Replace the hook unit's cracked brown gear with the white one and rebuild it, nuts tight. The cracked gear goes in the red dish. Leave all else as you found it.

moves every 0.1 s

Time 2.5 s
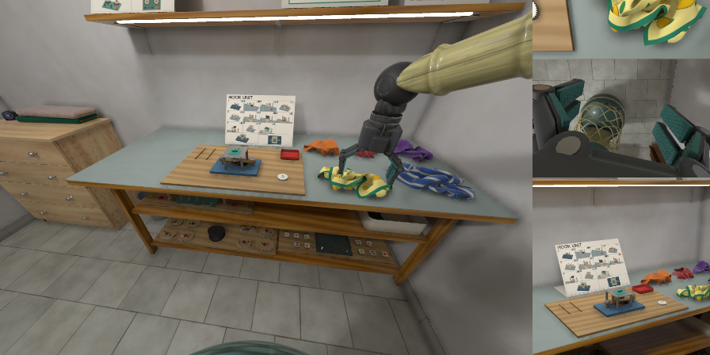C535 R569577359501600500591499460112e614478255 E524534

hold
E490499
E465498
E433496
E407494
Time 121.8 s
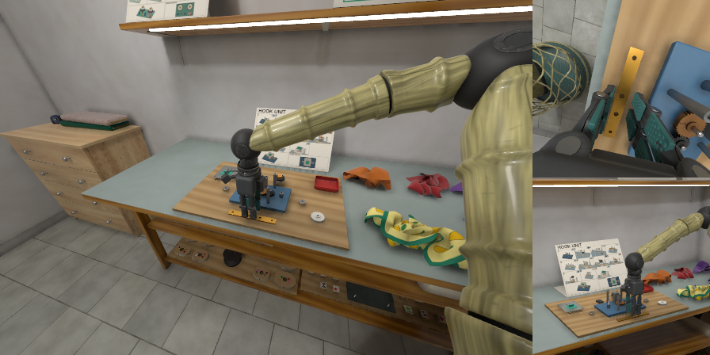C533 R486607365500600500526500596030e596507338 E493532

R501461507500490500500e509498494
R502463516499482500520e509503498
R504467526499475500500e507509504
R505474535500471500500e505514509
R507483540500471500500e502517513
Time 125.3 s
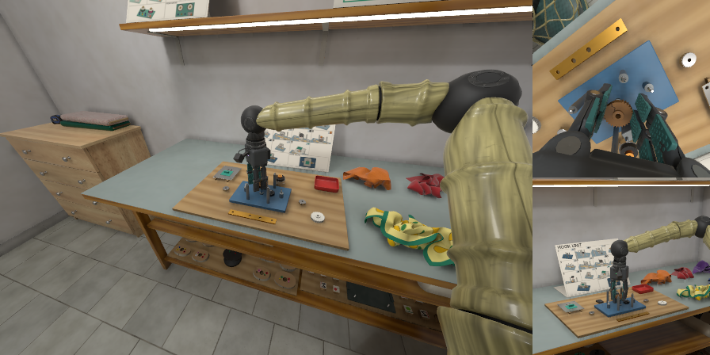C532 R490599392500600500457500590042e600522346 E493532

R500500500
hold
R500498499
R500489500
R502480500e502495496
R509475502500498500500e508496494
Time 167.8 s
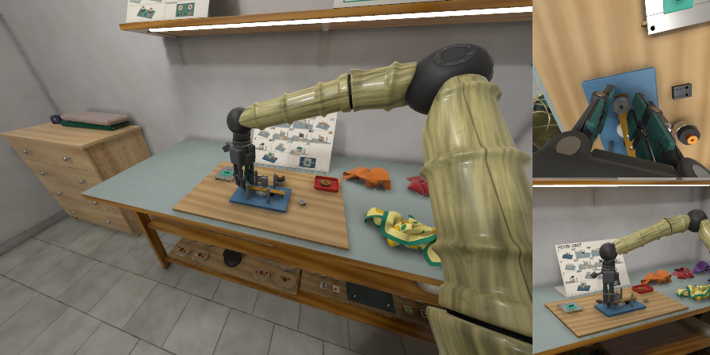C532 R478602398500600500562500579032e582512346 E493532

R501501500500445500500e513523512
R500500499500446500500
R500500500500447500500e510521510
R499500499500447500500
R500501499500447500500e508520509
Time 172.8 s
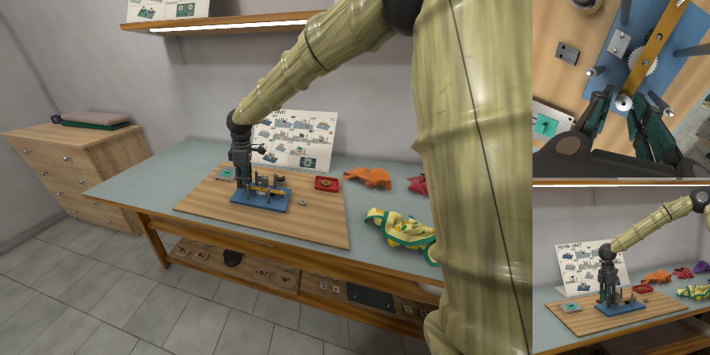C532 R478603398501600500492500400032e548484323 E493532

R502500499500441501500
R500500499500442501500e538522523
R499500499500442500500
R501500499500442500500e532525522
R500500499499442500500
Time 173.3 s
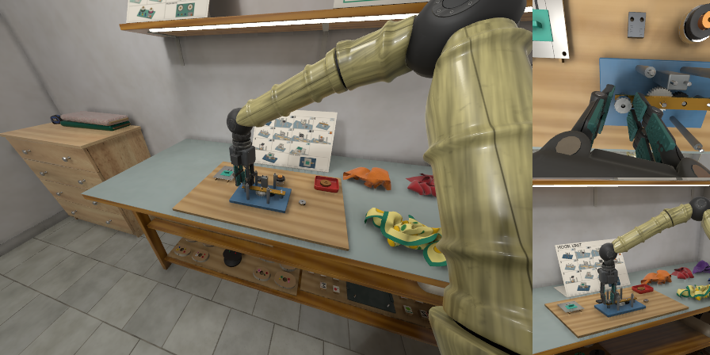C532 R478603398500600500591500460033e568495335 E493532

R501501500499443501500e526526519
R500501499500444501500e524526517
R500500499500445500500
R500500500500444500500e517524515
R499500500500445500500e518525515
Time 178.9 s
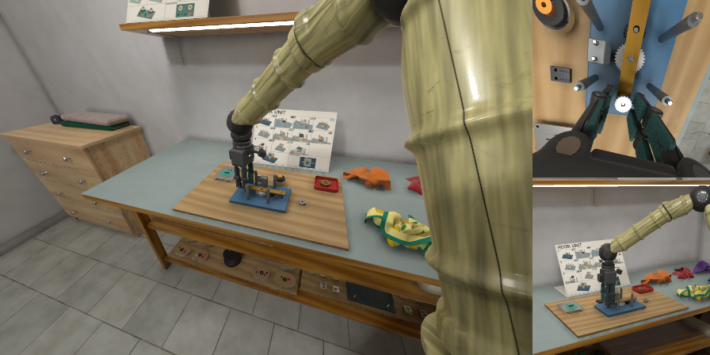C532 R478603399501600500470500405032e544482320 E493532

R501500499500444501500e540515522
R501500499500443500500e541519523
R500500499500444500500
R500500499499445501500e534522521
R500499499499445501500
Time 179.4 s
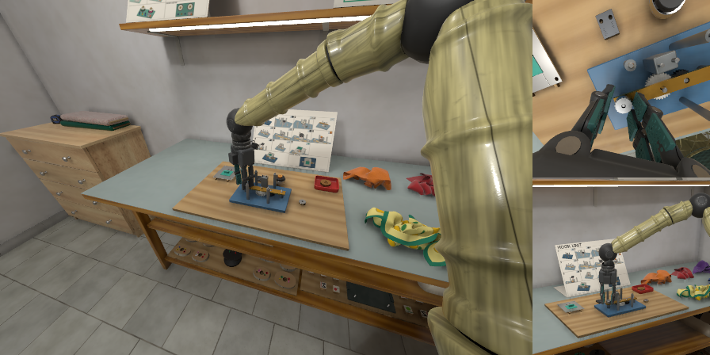C532 R478603398501600500561499421032e563492332 E493532

R501500500500444501500e529524521
R500501499500444501500
R500501499500445500500e524525518
R500500500500444500500
R500500500500444500500e519525515
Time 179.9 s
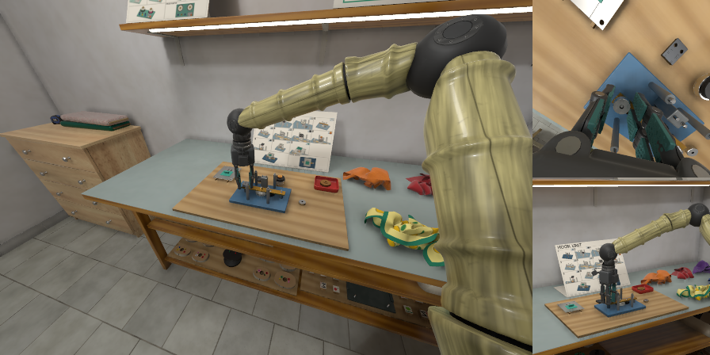C532 R478603398500600500597500526032e577505342 E493532

R500500499500444501500
R500501499500444501500e516524513
R500500500500445500500e514523513
R500500500500446500500
R500500500500447500500e510521510
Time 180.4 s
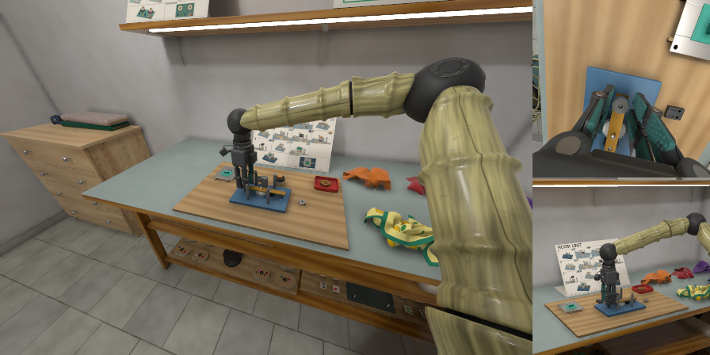C533 R478603398500600500525500597032e585518349 E493532

R500500499500448500500
R500501500500447500500e509520509
R500500500501446500500
R500500499500446500500e507519508
R499500499500447500500
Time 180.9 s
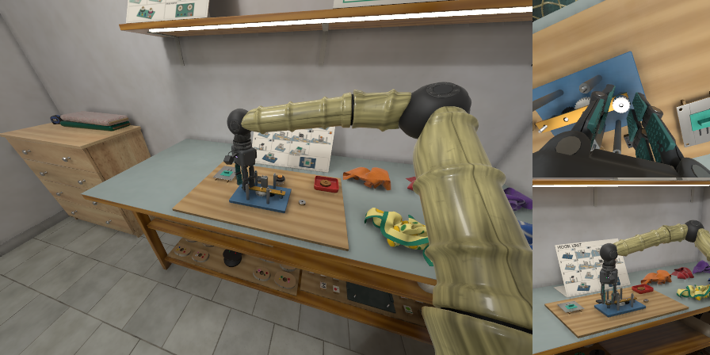C532 R478603398500600501431500572032e589528354 E493532

R500501500500448500500e505518507
R500500500500449500500
R500500500500462500500e503513505
R499500499500484500500
hold
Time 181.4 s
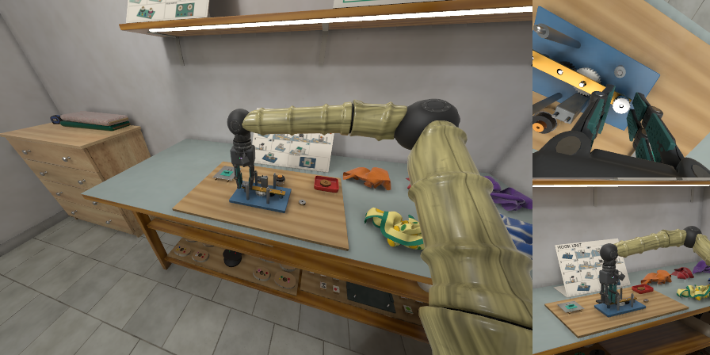C532 R478603398500600501400500507032e591535357 E493532

R500499500500500500500
hold
R500500500500500500481
R499500500500514500500
R499499500500536500500e495488496
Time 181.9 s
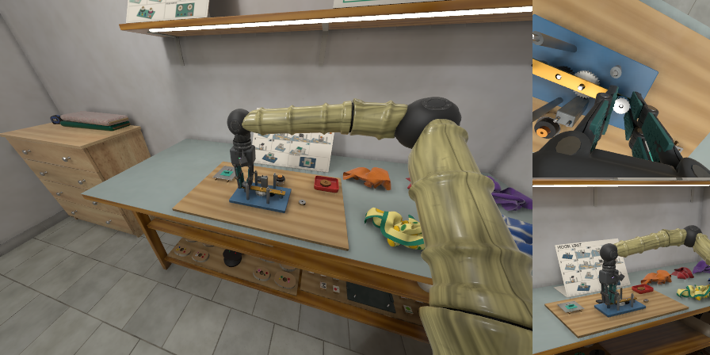C532 R478603398500600501401500515022e591534356 E493532

R499499500500549500500e495485495
R499499500500552500500e494484494
R499499500500553500500
R499499500500553500500e493482493
R498499500500552500500
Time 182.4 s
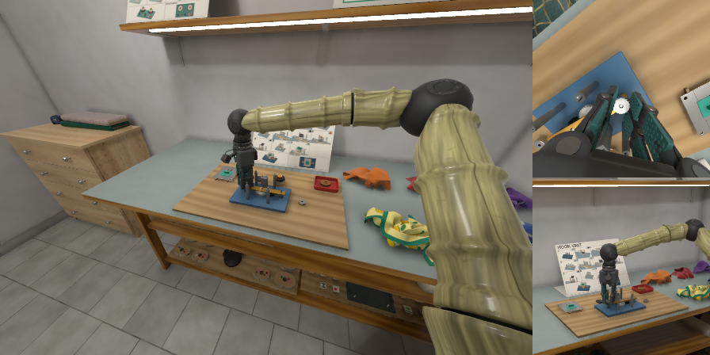C532 R478603398500600500466500594022e588526353 E493532

R498499500500552500500e491481492
R498499500500553499500
R498499500500554500500e489480490
R498499501500555500500
R498499501500555500500e486479489
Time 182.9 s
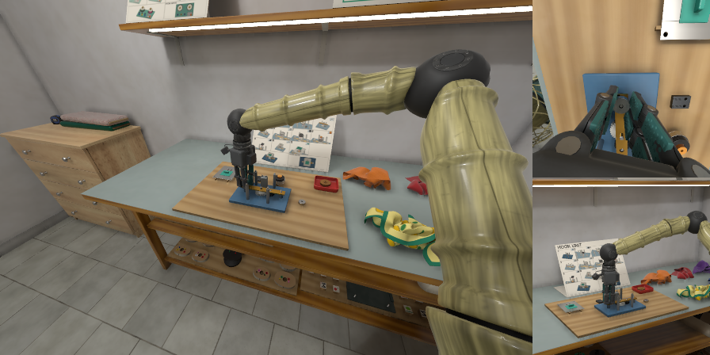C532 R478603398500600500554500584022e583514347 E493532

R498499501500555500500
R497499501500555500500e483477487
R497499501500551499500
R497499501500538499500e486484491
R497499501500527500500
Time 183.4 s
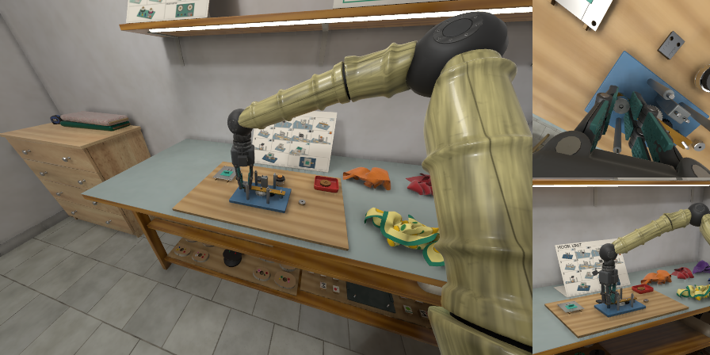C532 R478603398500600499600500501022e575504341 E493532

R497499501501522500500
R497499501501522500500
R497499501500522500500e491491493
R497499501500521500500
R497499501500521500500
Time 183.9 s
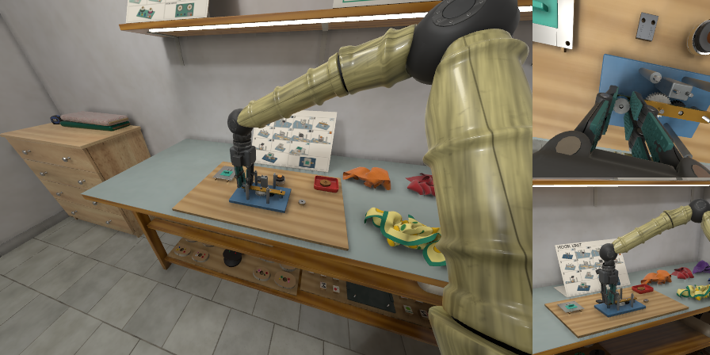C532 R478603398500600499593500464022e570498337 E493532

R497499501500522500500e489491493
R497499501501522499500
R497499501501520499500e488492494
R497499501500515500500
R499500500500495500500
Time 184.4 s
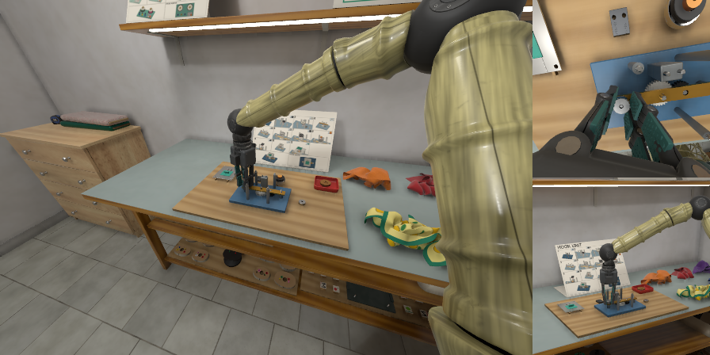C532 R478603398501600499575499434022e566494334 E493532

hold
hold
hold
hold
R500500500500500500500
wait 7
R500500500500500500510
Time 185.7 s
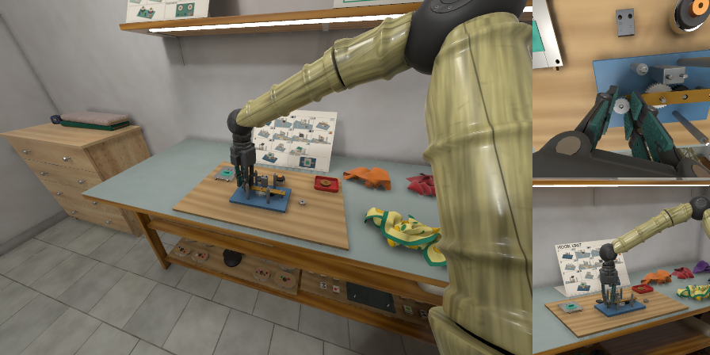C532 R478603398501600499580499439022e566494334 E493532

hold
hold
hold
R500499500
R499491500500499500500
R499481499500498500500
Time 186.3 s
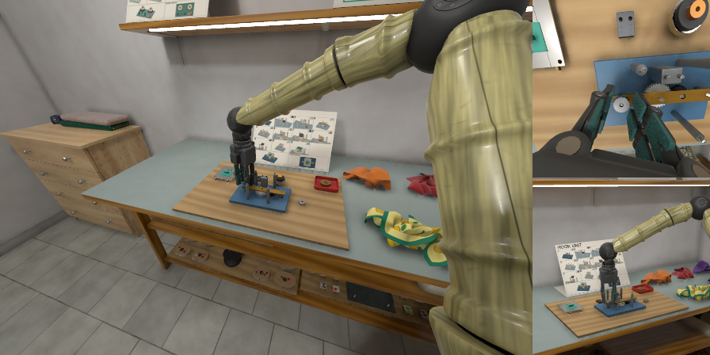C533 R478602398501600499580499440032e567494334 E493532

R500470499500497500500e508493492
R502463499500496501500e512493491
R510464498500487501500e520496491
R518471495500476500500e529501495
R525482494500464500500e539509500
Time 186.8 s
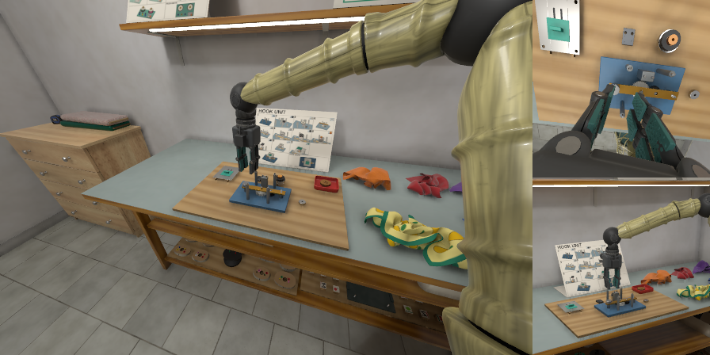C532 R484583396500600500594500465032e576491329 E493532

R530490493499454500500e546517504
R531497492499449500500e547523506
R529501493500447501500e544525506
R528504493500446501500e542526505
R528505493500447500500e539527504
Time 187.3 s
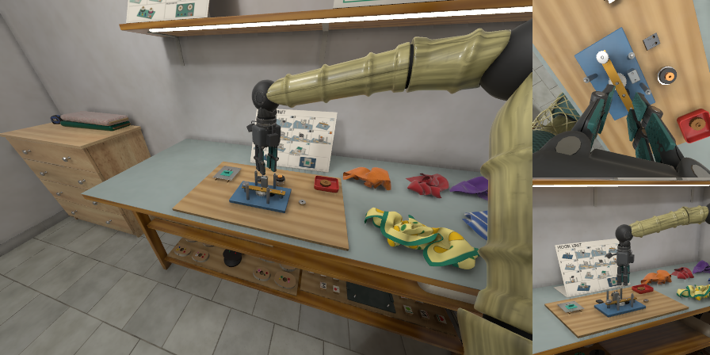C532 R500583392500600500580500559032e601503332 E493532

R528506493500447500500e537527503
R528506492500447500500e536527501
R528505492500447500500e534527500
R527506493500448500500e532527498
R526507493500449500500e529526497
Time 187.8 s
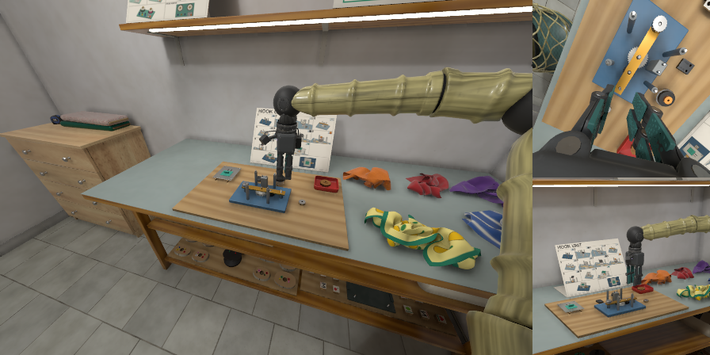C532 R516586389500600500493500600032e621518332 E493532

R525508493500449500500e528526496
R525511493500449500500e527526496
R525515494500450500500e526527496
R524521494500454500500e525527495
R522527494500460500500e522526495
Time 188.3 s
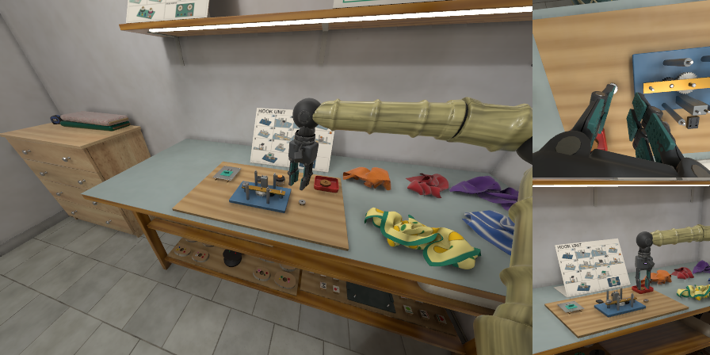C532 R530595385499600500417499555032e636533329 E493532

R516528495500471500500
R508524498499485500500
R502516499500495500500
R499507499500499500500
R499501500
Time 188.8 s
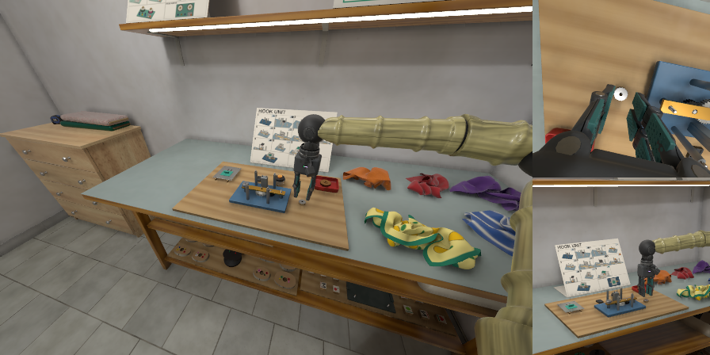C532 R533604384499600500407499536032e640540329 E493532

hold
R500500500
hold
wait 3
R499500499
R499505498
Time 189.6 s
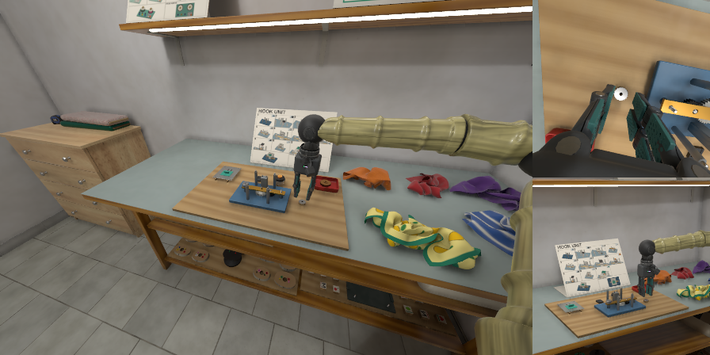C532 R533604384499600500407499537032e640540329 E493532

R499510496
R499513496500501499500
R499514497e500506503
R499513498
R500512499
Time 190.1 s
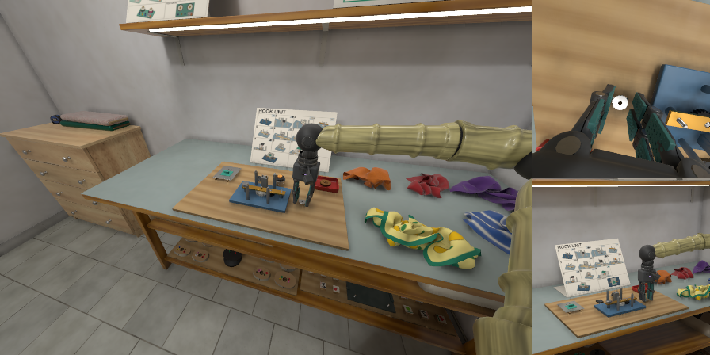C532 R533611383500600500407500538032e641542330 E493532

hold
R499502500
hold
R500499500500500500487
R500499500
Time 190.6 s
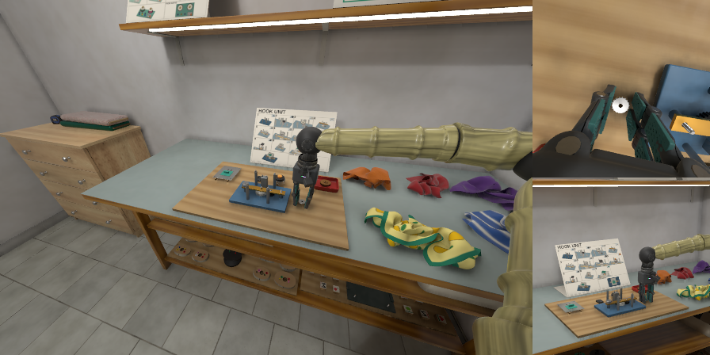C532 R533612383500600500407500538024e641543330 E493532

hold
hold
R499497500
R499492500500500500494
R499488499
R500487499
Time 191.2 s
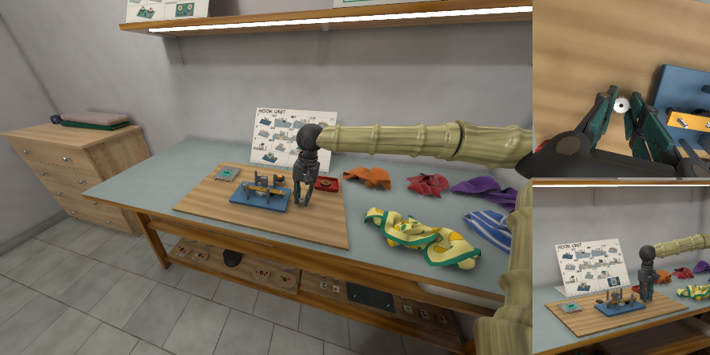C532 R532609383500600500407500537023e640541329 E493532

R500490500
R500495500
hold
hold
R493495502
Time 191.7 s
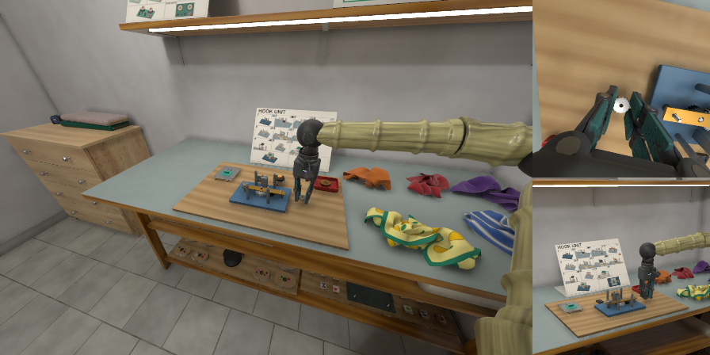C532 R533607383500600500407500537023e640540329 E493532

R484489505e488494509
R474481507e479489514
R467477508501499499500e472484516
R467477509e472484515
R472483508
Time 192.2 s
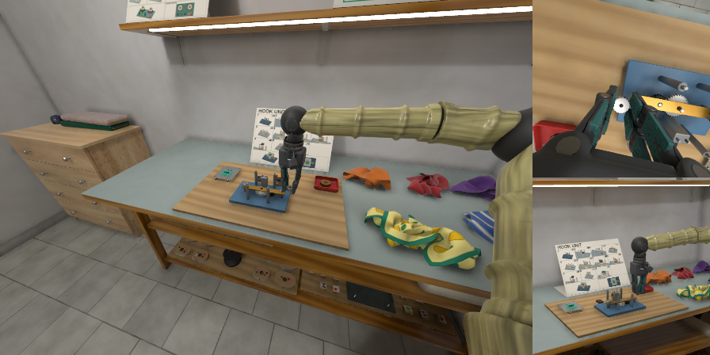C532 R519597387501600500407501537023e628534336 E493532

R482494505
R491503502
R496505501
R499503500
hold
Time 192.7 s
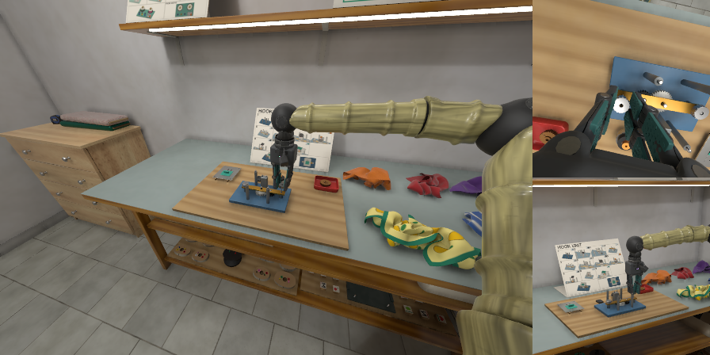C532 R514597388501600500407501537023e623532339 E493532

hold
hold
R499500500
R498501499
R498502499
R498503500501501500500
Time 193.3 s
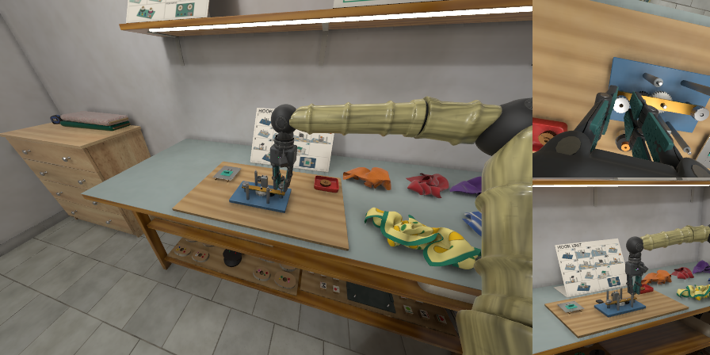C532 R513598388501600501407501537023e623532339 E493532

R499505500
R500505500500500500500
R500505500
R500505500
R500505500
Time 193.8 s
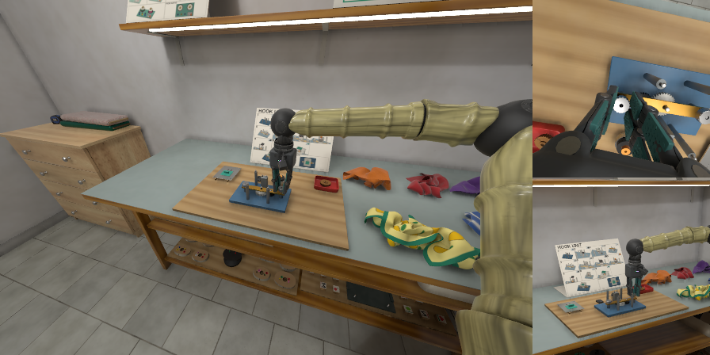C532 R513601388501600501407500537023e623533339 E493532

R500505500
R500504500
R500500500
hold
hold
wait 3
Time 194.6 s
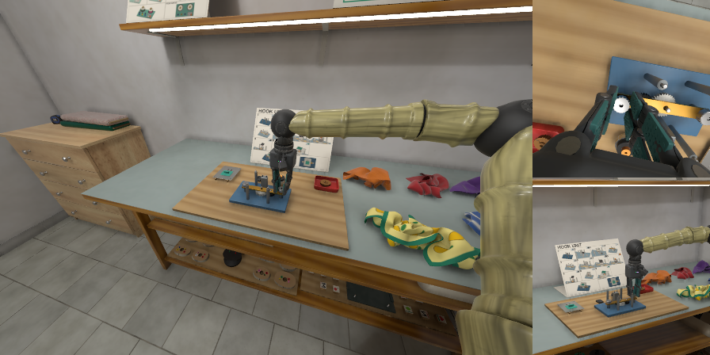C532 R513601388501600501407500537023e623533339 E493532

R499500500500522500500
R498501500500544500500e495488497
R498501500500551500500
R498501500500551501500e495486495
R498501500500551500500
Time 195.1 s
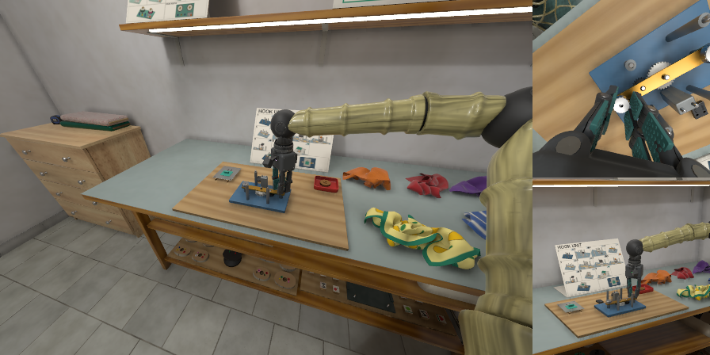C532 R513601388501600500464500593023e621527337 E493532

R498501500500552500500e494485494
R497501500501552500500
R497501500500552500500e492483494
R497500500500553501500
R497500500500553501500e491481492
